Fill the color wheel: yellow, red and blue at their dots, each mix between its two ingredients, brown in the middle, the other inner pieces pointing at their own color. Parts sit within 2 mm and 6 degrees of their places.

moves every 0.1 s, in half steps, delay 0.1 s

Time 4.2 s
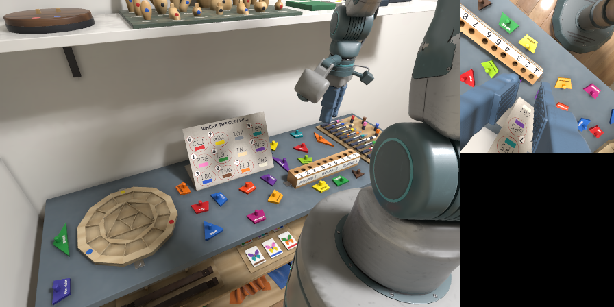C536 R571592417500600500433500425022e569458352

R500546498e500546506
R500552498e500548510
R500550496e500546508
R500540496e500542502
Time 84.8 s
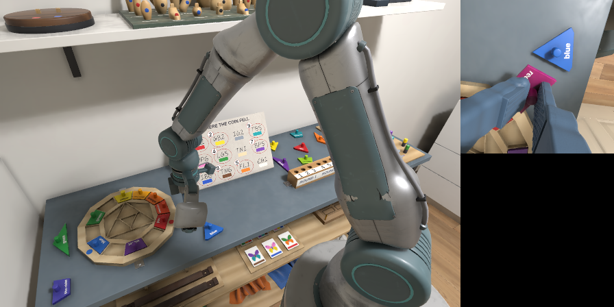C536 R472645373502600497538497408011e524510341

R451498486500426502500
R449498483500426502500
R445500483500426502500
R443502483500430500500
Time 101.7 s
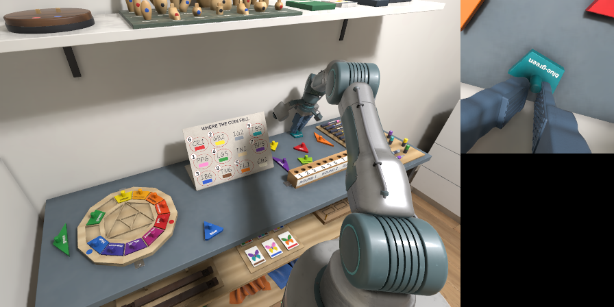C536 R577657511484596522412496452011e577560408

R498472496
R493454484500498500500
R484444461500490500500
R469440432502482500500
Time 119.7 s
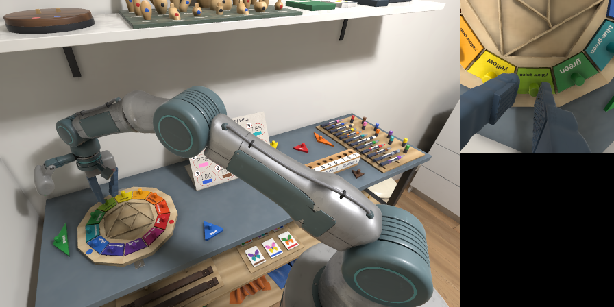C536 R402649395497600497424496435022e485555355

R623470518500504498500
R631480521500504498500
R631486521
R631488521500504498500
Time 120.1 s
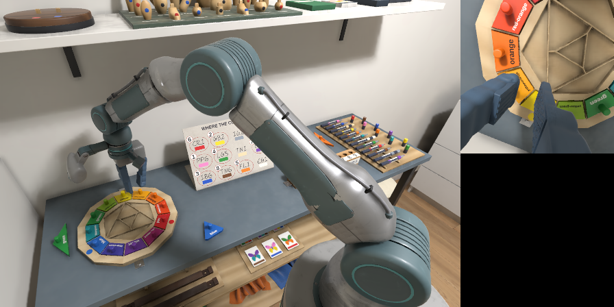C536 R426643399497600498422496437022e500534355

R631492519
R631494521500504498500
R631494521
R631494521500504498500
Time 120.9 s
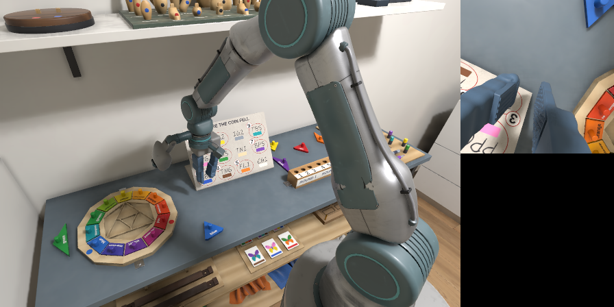C536 R481641408496600498419496441022e530513356

R631496519
R631496521500504498500
R631498521500504498500
R629498522
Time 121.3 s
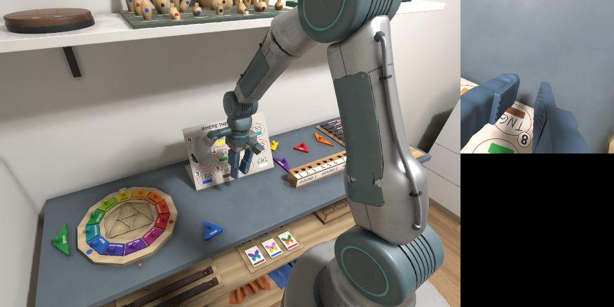C536 R512641413496600498418495443022e547508356

R629496520500504498500
R631496521
R631498521500504496500
R631498523
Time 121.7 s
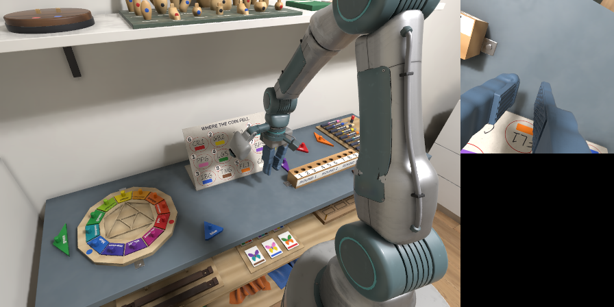C536 R536640417495600498417495445022e556506357

R629496522500504496500
R631498523
R631498523502504498500
R631500523
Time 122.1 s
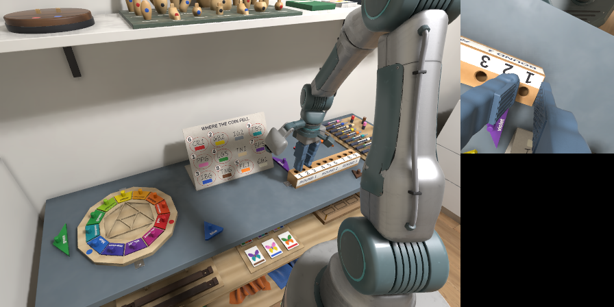C536 R564640422496600498415495447022e567507359

R631502523500504498500
R631506525
R629510526500504496500
R621514526500504496500
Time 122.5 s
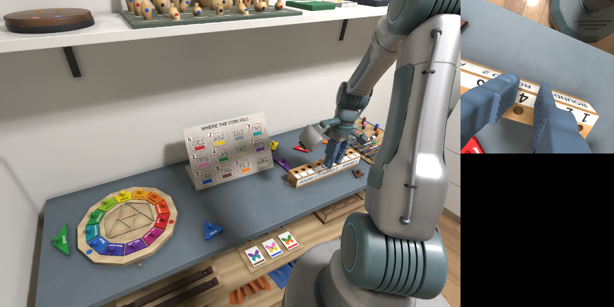C536 R594642428496600498414495449022e582511365

R611520526500504496500
R595524525
R573524524502502498500
R549522518502502498500
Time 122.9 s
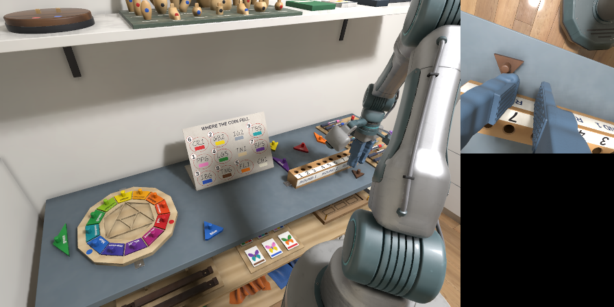C536 R614646432496600498413496451022e590516370

R531516514500502498500
R514508507
hold
hold
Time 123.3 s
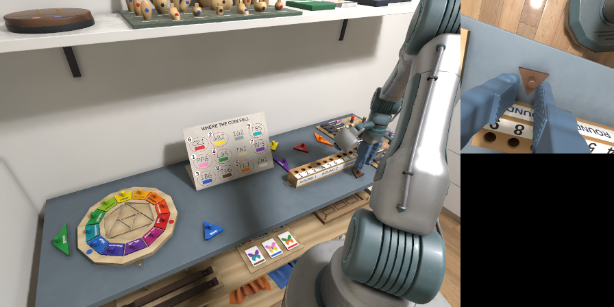C536 R621650436497600498412496452022e594520374

hold
R502498498
hold
R500498496
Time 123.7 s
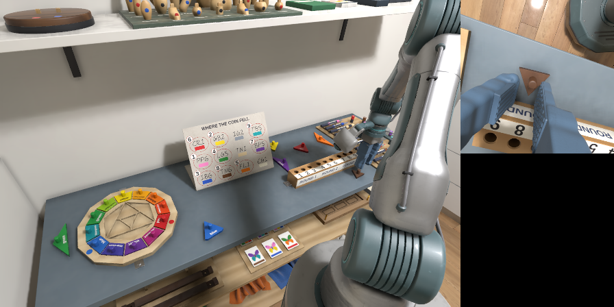C536 R622650436497600498412496452022e594520374

R498498496
hold
hold
R500500496
R498516496
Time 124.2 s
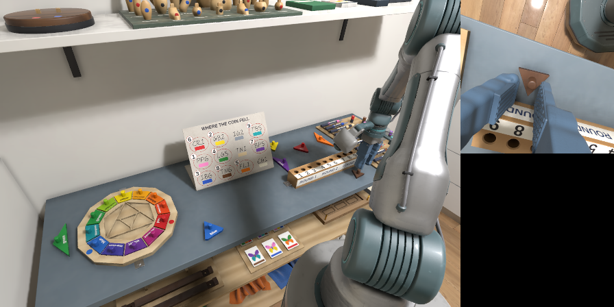C536 R621650436497600498412496452022e594520374

R498534494
R500540496
R500532498
R500518498
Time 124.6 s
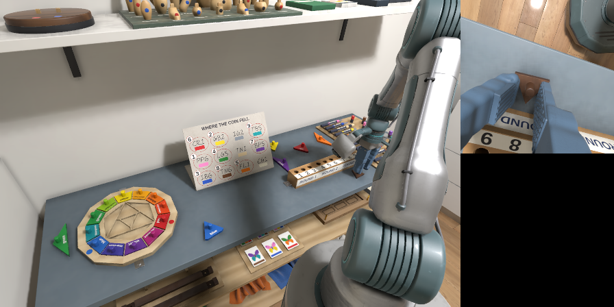C536 R621656435497600498412496452022e596523377

hold
hold
R500498498502500500487
hold
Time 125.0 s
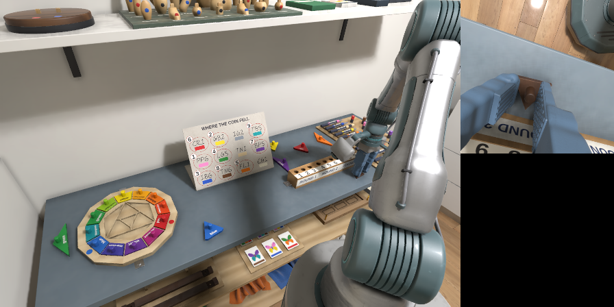C536 R621658435497600498412496452022e596524378

hold
hold
R500496498
R500478498500500500497
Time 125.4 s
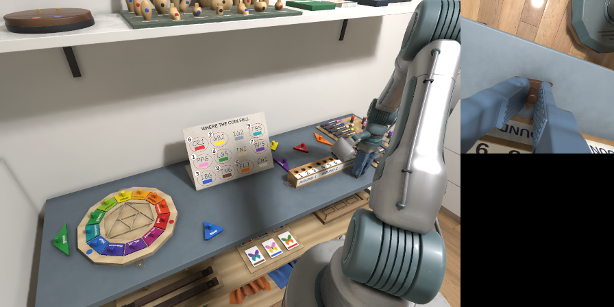C536 R621658435497600499412497452011e596524378

R496458494
R477446481500496500500
R452448466500490500500
R422450452500486500500
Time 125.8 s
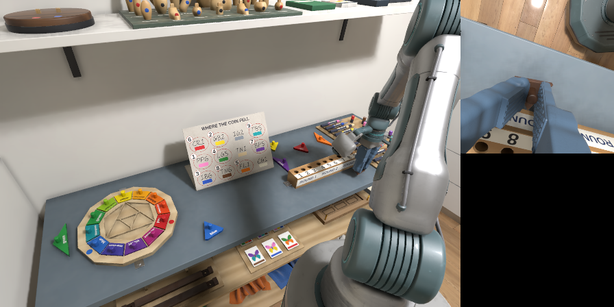C536 R619652434497600499413497451011e594520373

R401452447500484500500
R386462448498482500500
R380472454498482502500
R376480458498482502500
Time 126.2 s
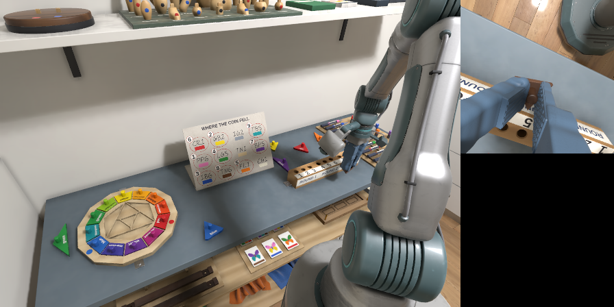C536 R600642424498600499419498442011e582509362

R374482460500482502500
R372486462500482502500
R372490464500482502500
R372494466498482502500
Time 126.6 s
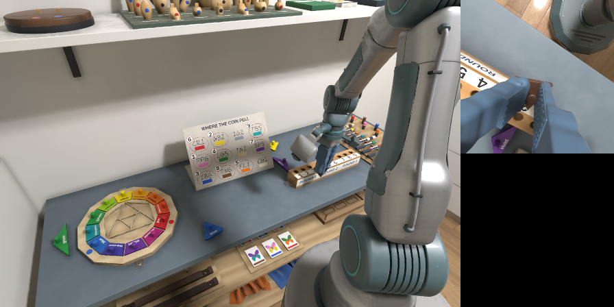C536 R573639416499600498427498432011e570504353

R371498468498482504500
R371500468500482504500
R371500468500484502500
R369500467500484502500
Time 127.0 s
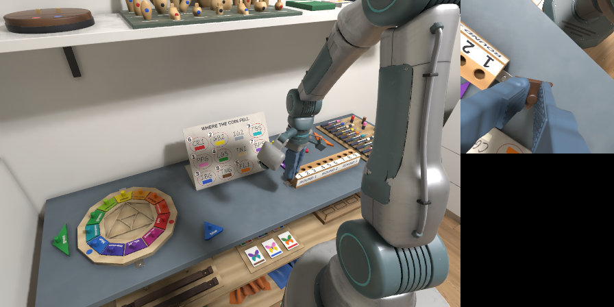C536 R543639408499600498438498422011e557503348

R369502467500482504500
R369502469500482504500
R369500469500482504500
R369502469498482502500
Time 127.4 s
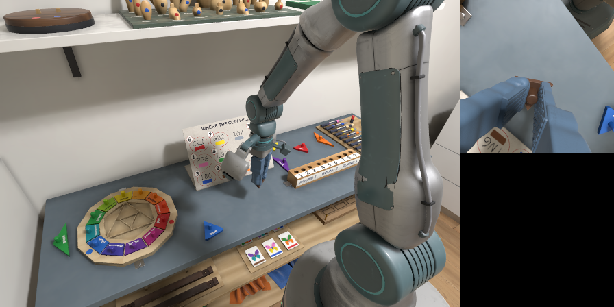C536 R519639402499600498447498416011e549504348

R371502470498484502500
R369502469500484504500
R369502467500482504500
R369504467498482502500
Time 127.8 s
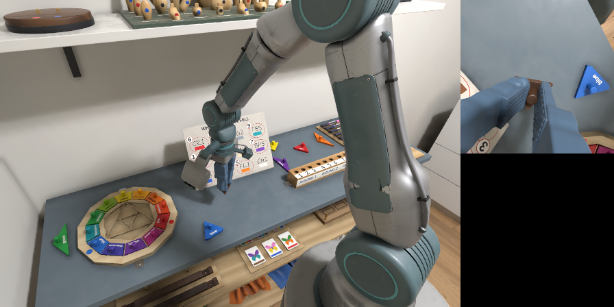C536 R492640396500600498457498410011e536507348

R369504469498482502500
R369504471500482504500
R369506469500482504500
R371508470500484502500
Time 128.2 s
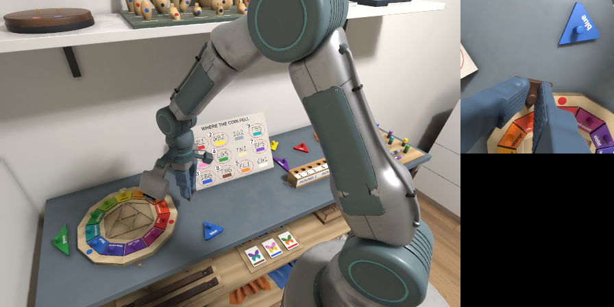C536 R461641388500600497471497404011e518515348

R371512470500484502500
R377518472500482502500
R387524474498482502500
R409530479498486502500
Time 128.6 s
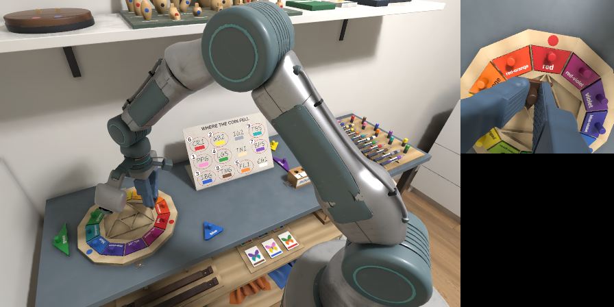C536 R435644382501600497484497401011e502527347

R431532485500488504500
R462534490
R488530497
R500518502
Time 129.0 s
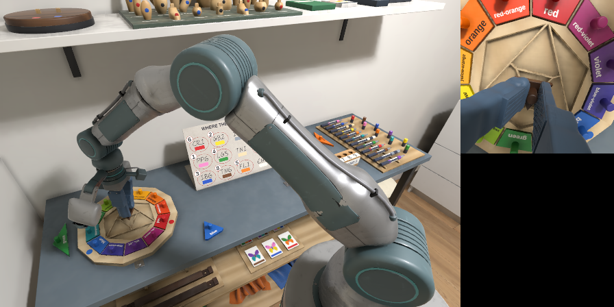C536 R422651379500600497490497401011e495535347

hold
R502498500
hold
hold
hold
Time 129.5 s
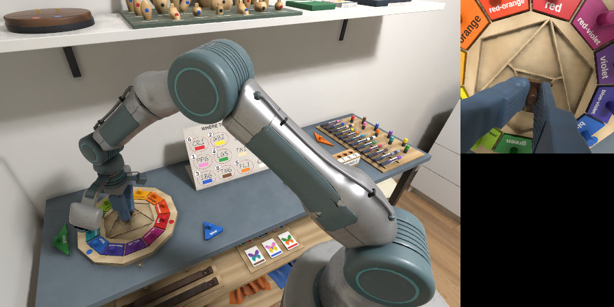C536 R422653379499600497490497401011e494535347

hold
R504496502
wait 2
R502498500
hold
R502500500500502500500
R504504498498506500500
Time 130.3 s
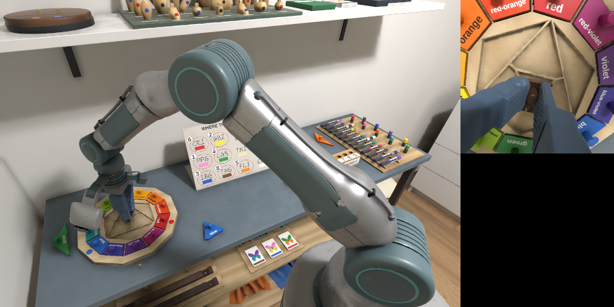C536 R423653379499600497490497401011e494535347

R504508498498506500500
R504512498500504500500
R502512498
R502510500
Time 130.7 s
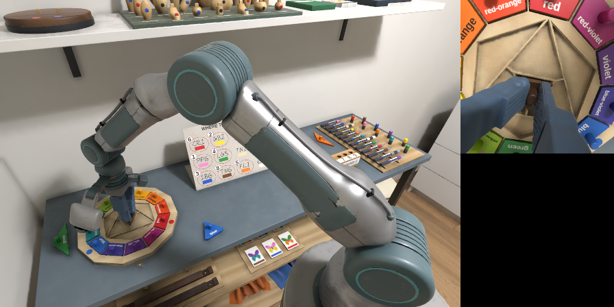C536 R423655379500600496487496401011e494536348

R502504500
R504502500
hold
hold
R504502500500500500511
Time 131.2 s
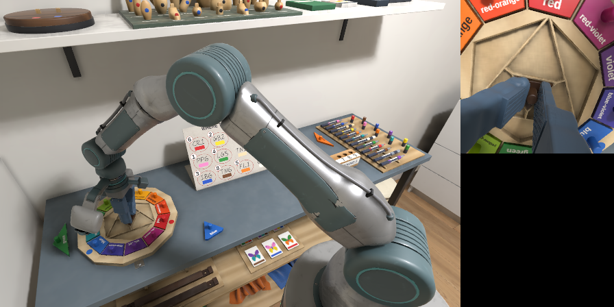C536 R423656379499600496487496401011e493537348

hold
hold
hold
R502488498
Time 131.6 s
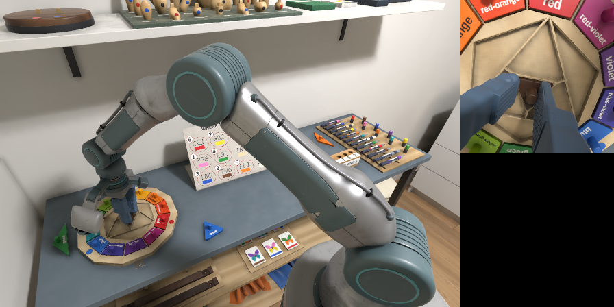C536 R423656379499600496487496401022e493537348

R502464498
R520446507
R551442523500496500500
R582450540500494500500
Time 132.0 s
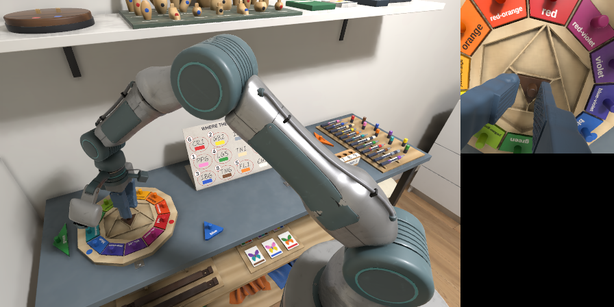C536 R425649380499600496487496401022e496533347

R604456549500494500500
R615466556500494500500
R619474558500494500500
R621482558500492500500
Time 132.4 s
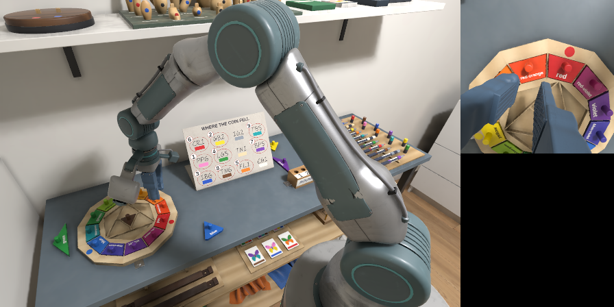C536 R447641391499600496492496400022e510522350

R621484558500492498500
R621486558500494498500
R621488558500494498500
R621490558500494498500
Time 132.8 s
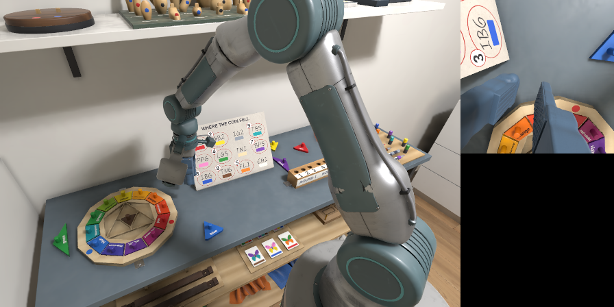C536 R475638405498600496498496400022e527513354

R621490558502494498500
R621490558502492498500
R621488558502492498500
R621490560500494498500
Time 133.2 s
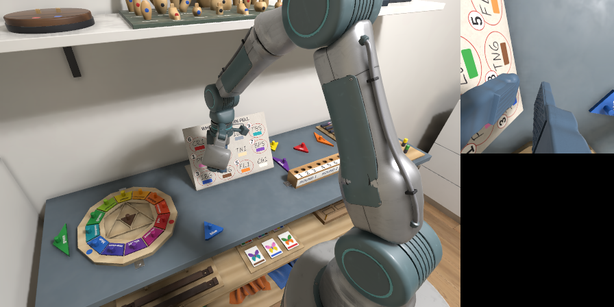C536 R497636416498600497502497400022e537511357

R619490560500494498500
R619490560502492498500
R619490562502492498500
R617492564502494498500
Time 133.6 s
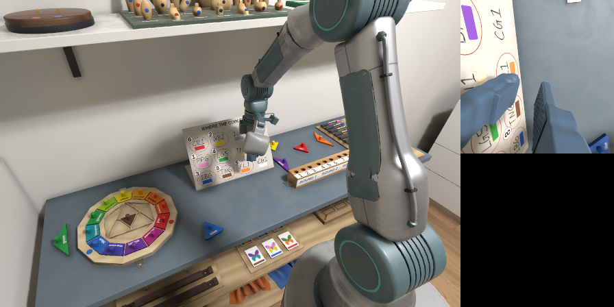C536 R525634431498600497508497400022e550510363

R615496568500492498500
R606500575500490498500
R596508587502490498500
R571522602502488498500
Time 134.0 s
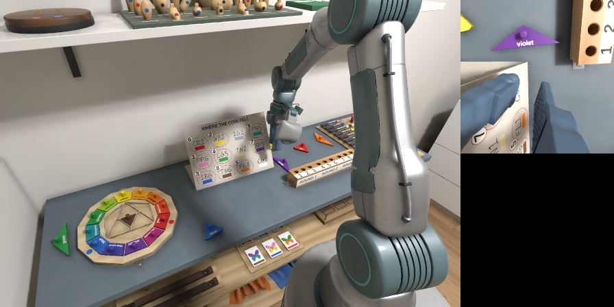C536 R548635447498600496515497401022e559515373

R542534614502486498500
R514542615502486498500
R499542606502486498500
R488536585502488496500
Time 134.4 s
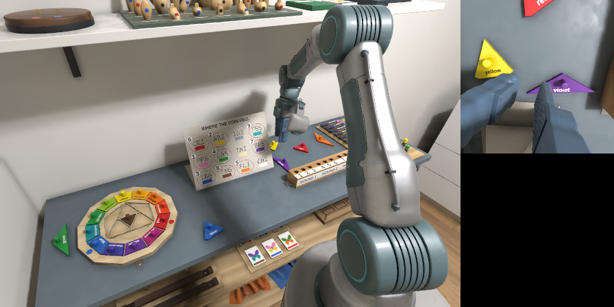C536 R553643471499600496525496403022e560531391

R483532567502490496500
R482524547502492498500
R488518531502494500500
R493508516
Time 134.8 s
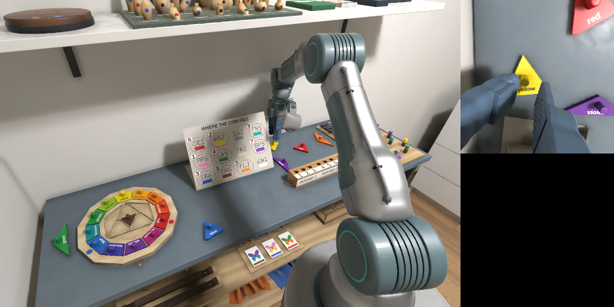C536 R550649482501600496531496405022e558543399

hold
R498498500
hold
R500498498
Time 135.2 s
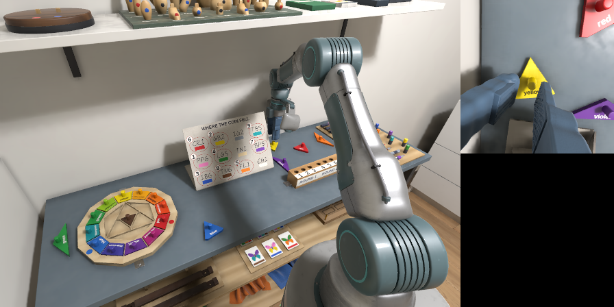C536 R549649483501600496531496405022e558544400

hold
hold
R498496494
hold
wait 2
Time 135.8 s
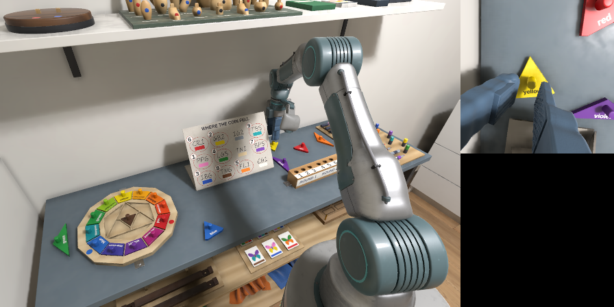C536 R549649482501600496531496405022e558543399

R500516496
R500536494
R500542494
R500534496
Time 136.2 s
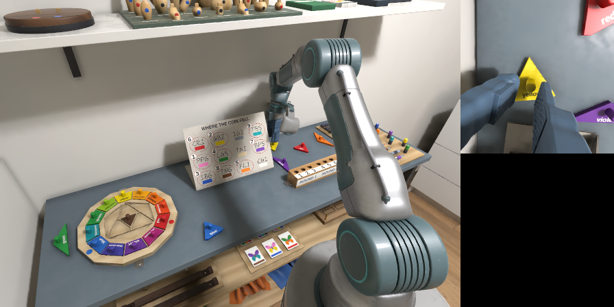C536 R549654482501600496531496405022e557546401

R500518496
hold
hold
R500498498500500500487
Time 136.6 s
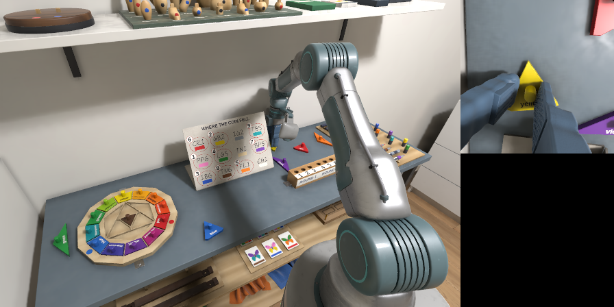C536 R549658482501600496531496405022e557547401

hold
hold
hold
hold
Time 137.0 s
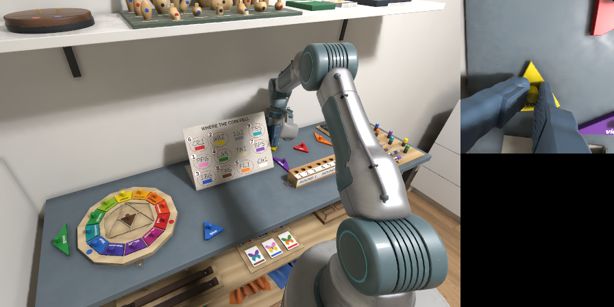C536 R549658482501600496531496405011e557547402

hold
R500488496502500500497
R500472496
R507456488500496500500
R515450471500490500500
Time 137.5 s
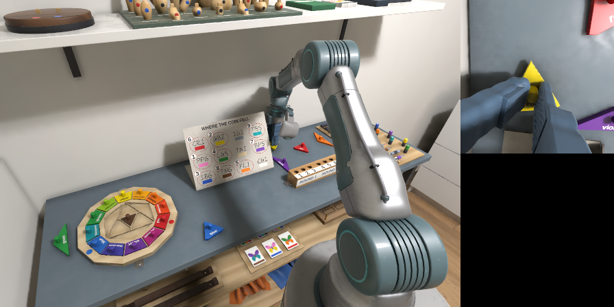C536 R549654481501600497532497405011e558544400

R527448445500484500500
R536442420500478500500
R535440402500472500500
R521440391500468500500
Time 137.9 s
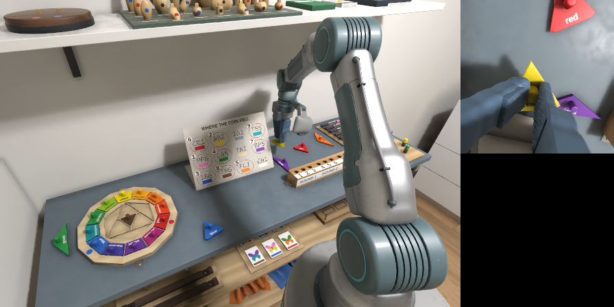C536 R555644469501600497544497410011e560533392

R489450391498466500500
R449464399498466498500
R414480414498468498500
R396490425498470500500
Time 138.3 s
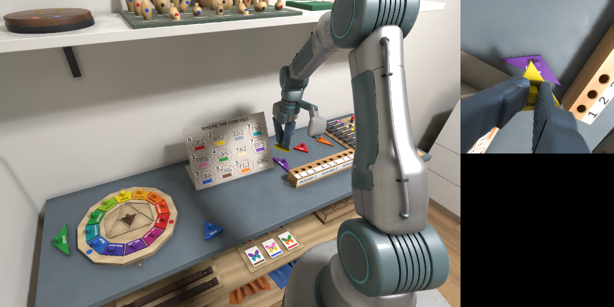C536 R550635448502600499564498423011e560516374

R387496434498474500500
R385500438498476500500
R383502442498476500500
R381502444498474502500
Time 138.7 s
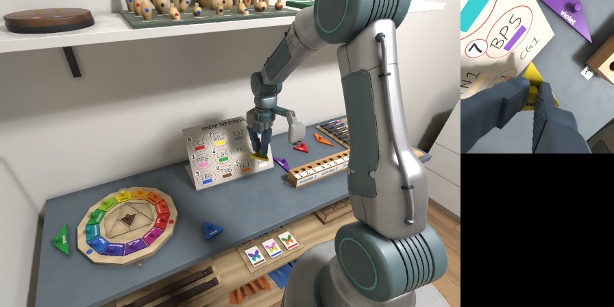C536 R527635434503600498578496437011e550512365

R381502444498474502500
R381504444500476502500
R381504446500476502500
R379504446500476502500
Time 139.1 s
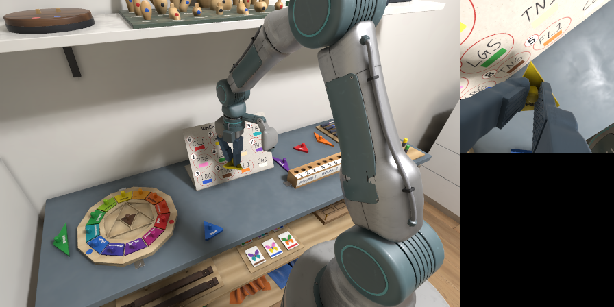C536 R499636421504600499589496454011e537512360

R379504446498476502500
R378506448498476502500
R378508450500476502500
R378508450500476502500
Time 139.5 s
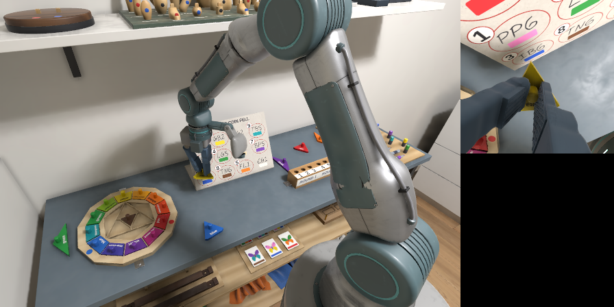C536 R474638410504600499595496471011e525516357

R378508452500476502500
R378510452498476502500
R376514454498476504500
R376516454500476504500
